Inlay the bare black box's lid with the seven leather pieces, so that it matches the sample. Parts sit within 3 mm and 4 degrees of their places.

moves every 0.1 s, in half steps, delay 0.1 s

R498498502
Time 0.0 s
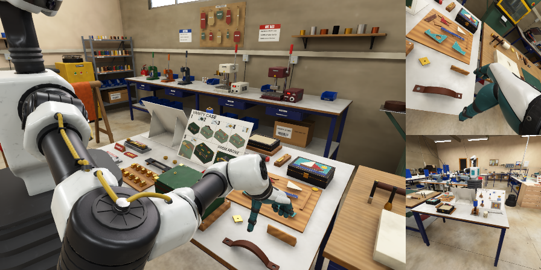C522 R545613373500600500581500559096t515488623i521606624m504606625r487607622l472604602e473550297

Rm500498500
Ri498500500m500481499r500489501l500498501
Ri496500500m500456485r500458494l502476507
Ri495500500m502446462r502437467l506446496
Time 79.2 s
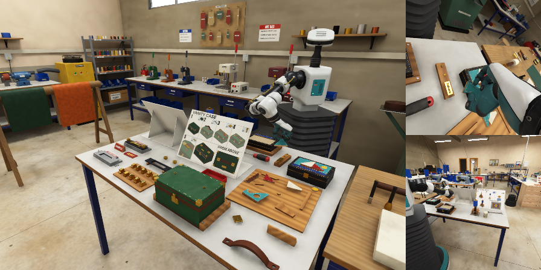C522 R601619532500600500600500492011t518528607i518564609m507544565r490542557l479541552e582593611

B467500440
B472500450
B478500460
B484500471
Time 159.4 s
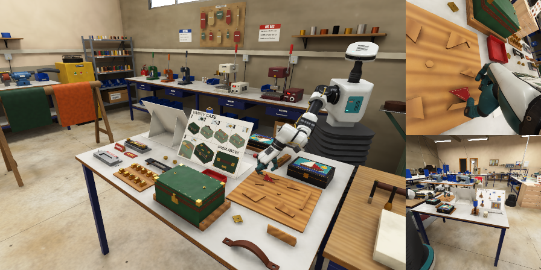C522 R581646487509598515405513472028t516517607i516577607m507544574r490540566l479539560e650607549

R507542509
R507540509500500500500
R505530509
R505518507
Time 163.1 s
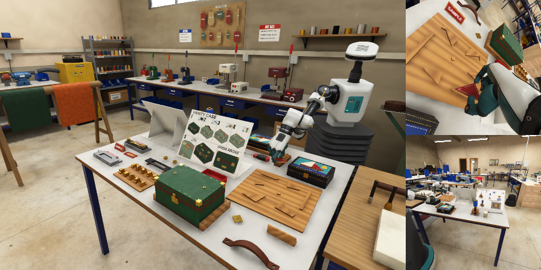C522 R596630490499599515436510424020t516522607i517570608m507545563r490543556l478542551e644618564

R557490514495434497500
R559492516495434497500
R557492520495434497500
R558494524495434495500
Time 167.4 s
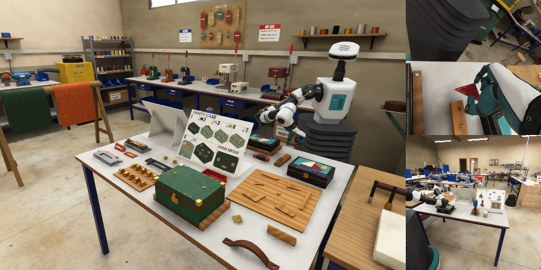C522 R637638553500600503599499515020t516522607i517570608m507545563r490543556l478542551e608614617

B472463491
B472463492
B473464492
B475465492
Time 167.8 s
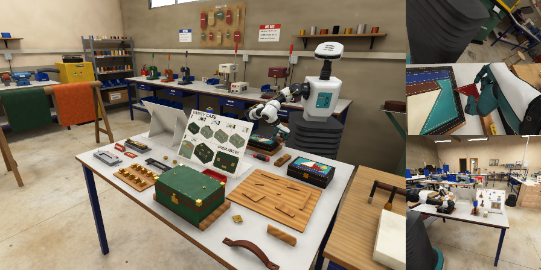C522 R619638571500600503599499512020t516522607i517570608m507545563r490543556l478542551e591615637

Rt501505498 B476467492
B478470492
B480474493
B483477495
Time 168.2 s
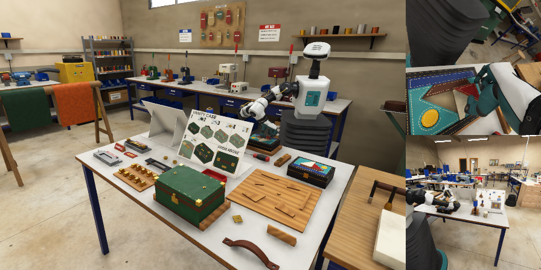C522 R608638583501600503600499510020t517522607i517570608m507545563r490543556l478542551e582615649

B486481496
B490486497
B493491498
hold
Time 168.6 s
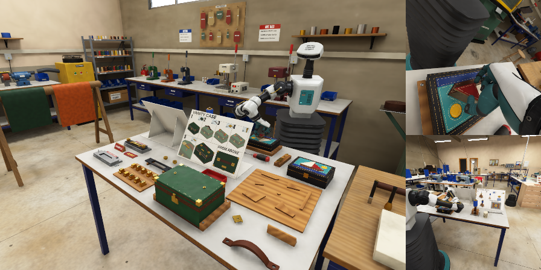C522 R600638592501600503600499509020t517522607i517570608m507545563r490543556l478542551e574615659

hold
hold
hold
hold
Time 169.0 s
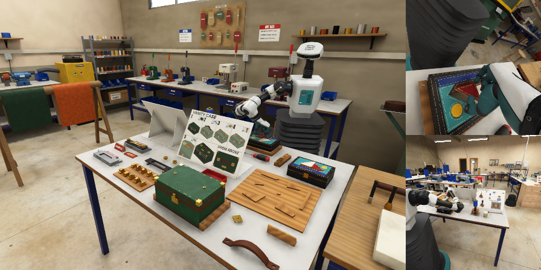C522 R601638591500600503600499509020t517522607i517570608m507545563r490543556l478542551e574615659

hold
hold
hold
R500504498
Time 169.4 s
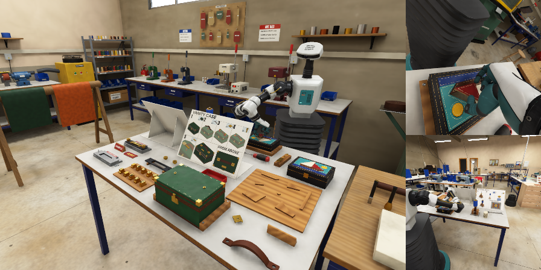C522 R600638592501600503600499509020t517522607i517570608m507545563r490543556l478542551e574615659

R496510499
R494514499
R494512499498498500500
hold
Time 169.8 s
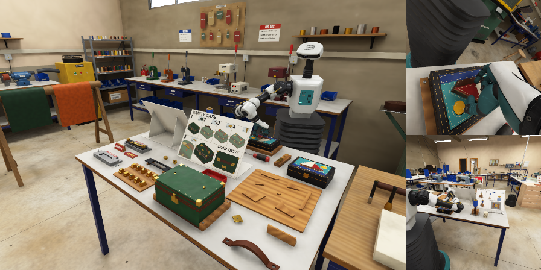C522 R599641591501600503600499509020t517522607i517570608m507545563r490543556l478542551e575616659

hold
hold
R502500500502500500500
R502504500502498500500
R502504500
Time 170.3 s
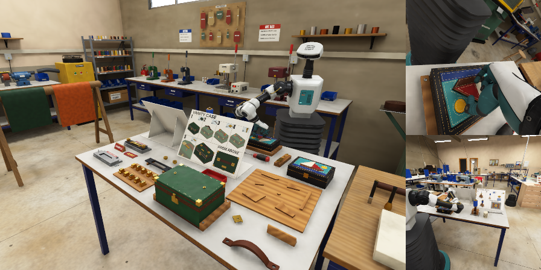C522 R599642591501600503600499510020t517522607i517570608m507545563r490543556l478542551e576617658

R502504500
R502504502500500500500
hold
hold
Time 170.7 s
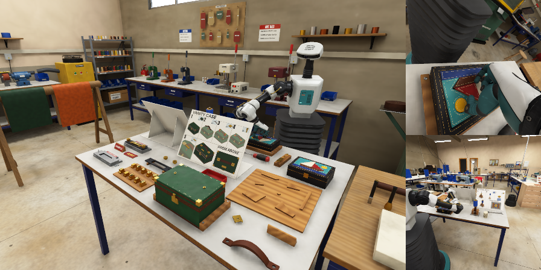C522 R599643591501600504599499510020t517522607i517570608m507545563r490543556l478542551e577618658

R502498500
hold
hold
hold
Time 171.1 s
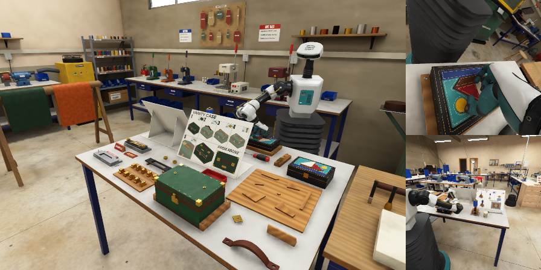C522 R599644591501600504599499510020t517522607i517570608m507545563r490543556l478542551e577619658

Rt500502499i500497499
Rt500500501i500499500
Rt500498500i500502500
Rt499495500i500504500
R502498502t499496500
hold
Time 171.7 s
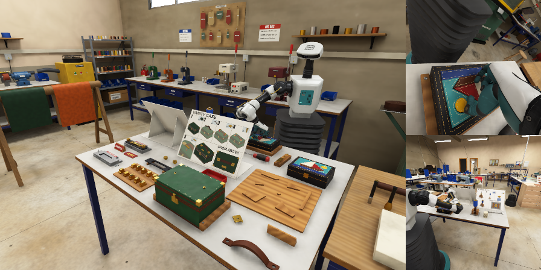C522 R599644591501600504599499510023t517520607i517571608m507545563r490543556l478542551e577619658

Rt500499500i499502500
hold
R502490502
R502476502t500499500
R502458502498500500500t500497501i500505500m500499505r500498503l500500502
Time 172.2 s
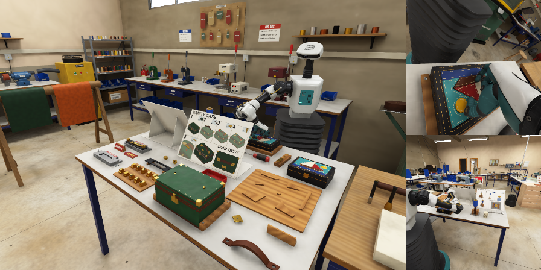C522 R599643591501600504599498510027t516518607i516575608m507545563r490543556l478542551e576617658

R502444502496500501500i500504500m500500506r500498506l501498505
R502444502494500503500t500499500m500500506r500498506l500499503
R502456502m500500506r500500502l501498505
R504472501r500500502
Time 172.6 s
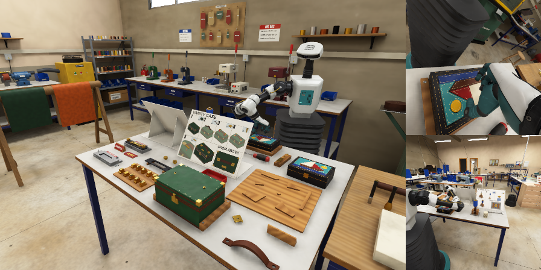C522 R599633591500600501599500511031t516516607i516578608m507544570r490540562l478540555e572611658

Rm500499503r500500502
R502494500498500500500l500500502
Rr500500502
Rm500500501r500500502
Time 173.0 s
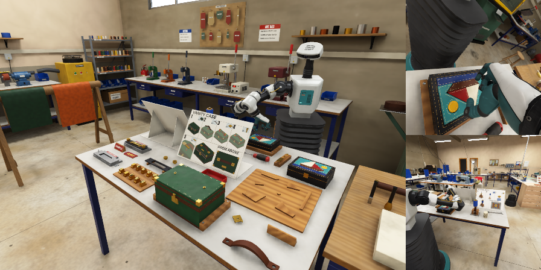C522 R599631591500600500599500511030t516516607i516579608m507543574r490540564l479539559e572610658

R502496502
R502486502r500500501e500488502
R502470502e502478502
R502452502e506466499
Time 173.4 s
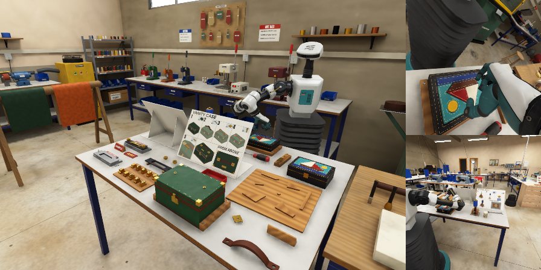C522 R599629591500600500599500511030t516516607i516579608m507543574r490540566l479539560e572608658

R502442502e508460497
R502440502e510458497
R504444499500500500500e510460497
R504450499e510462499
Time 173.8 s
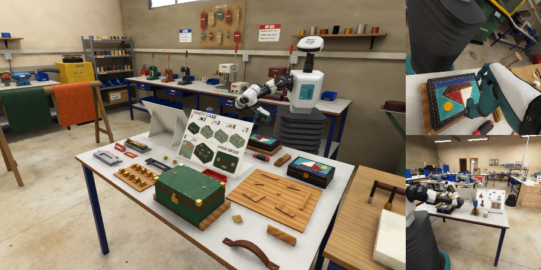C522 R599617591500600500599500510030t516516607i516579608m507543574r490540566l479539560e574600657

R502452500e508462499
R502458502e508464499
R502464502e508466501
R502478502e510476503
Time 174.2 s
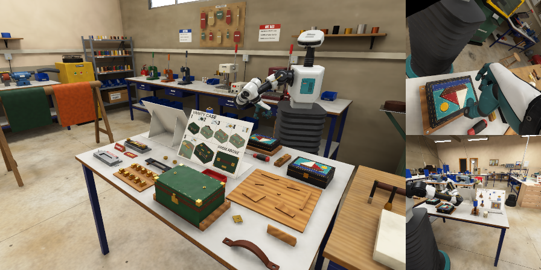C522 R599610591500600500599500510030t516516607i516579608m507543574r490540566l479539560e575595656

R502490500
hold
hold
R502496500
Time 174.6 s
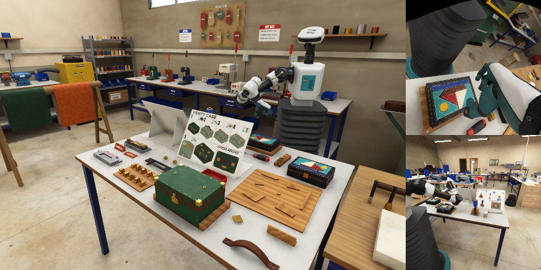C522 R599609591500600500599500510030t516516607i516579608m507543574r490540566l479539560e577592656

hold
hold
hold
hold
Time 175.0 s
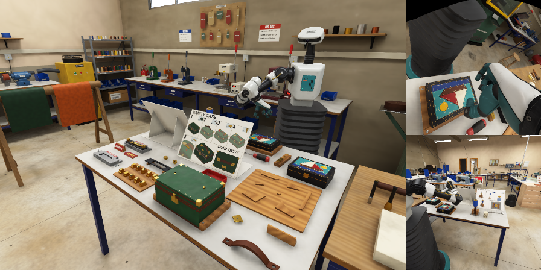C522 R599609591500600500599500510030t516516607i516579608m507543574r490540566l479539560e577592656

hold
hold
hold
hold
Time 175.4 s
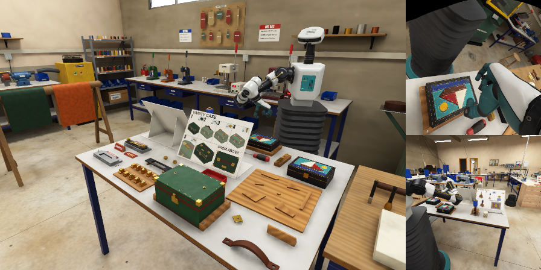C522 R599609591500600500599500511030t516516607i516579608m507543574r490540566l479539560e577592656

done
